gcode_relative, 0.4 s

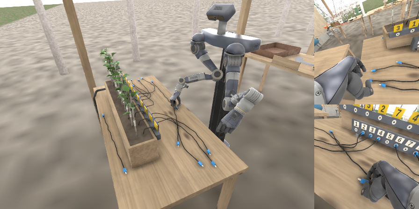R 386 -14 15, -5 39 -92, 99 12 0, 4, tips 18 34 104, 18 61 105, 7 43 72, -10 40 65, -21 40 58. L 423 544 219, 10 -28 -95, -94 -34 0, 16, tips 17 -25 107, 17 -68 107, 7 -44 74, -10 -40 66, -21 -39 59. Base. Camera 990 1062 854, -30 -78 -55, -92 39 -5

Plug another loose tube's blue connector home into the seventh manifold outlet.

T1 G91 G1 X0.5 Y2.2 Z-19.9 A0.1 B-0.2 C-0.9 S12.3
T1 M100 (thumb) -0.5 -5.0 2.0
T1 M100 (index) -0.8 4.6 2.1
T1 M100 (middle) -1.0 0.0 1.6
T1 M100 (ring) 0.1 0.2 1.0
T1 M100 (little) 0.3 -1.0 0.9
T2 G91 G1 X0.0 Y-0.4 Z0.2 A0.0 B0.0 C0.0 S15.8
